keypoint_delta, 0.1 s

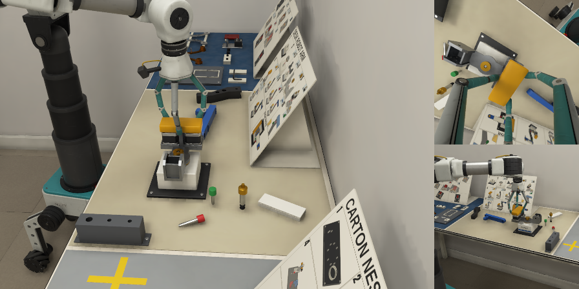R -102 554 943, 1 100 3, 7 -3 100, 68, tips 0 -26 201, 38 29 200, -38 29 200. Base. Camera 686, -1 55 84, 100 1 0

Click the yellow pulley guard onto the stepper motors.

R500497497501500514499501485t500514495i499493500m501493499
